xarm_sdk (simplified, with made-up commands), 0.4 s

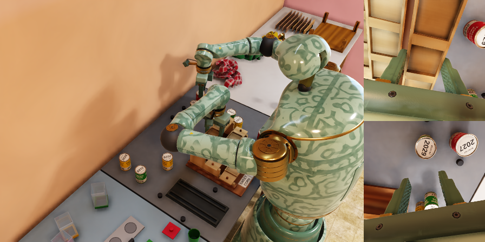R 584 -171 152, 0 0 -100, 38 -92 0, 47. L 413 -3 120, 0 0 -100, 100 0 0, 56. Base. Camera -32 890 1142, 41 -59 -70, -82 -58 2
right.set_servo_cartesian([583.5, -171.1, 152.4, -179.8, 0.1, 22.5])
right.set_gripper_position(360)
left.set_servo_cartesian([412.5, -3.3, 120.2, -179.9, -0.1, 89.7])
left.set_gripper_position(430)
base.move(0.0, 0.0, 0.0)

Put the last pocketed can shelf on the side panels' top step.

left.set_servo_cartesian([411.9, -3.4, 116.6, -179.9, -0.1, 89.7])
left.set_gripper_position(515)
base.move(0.3, -0.2, 0.0)
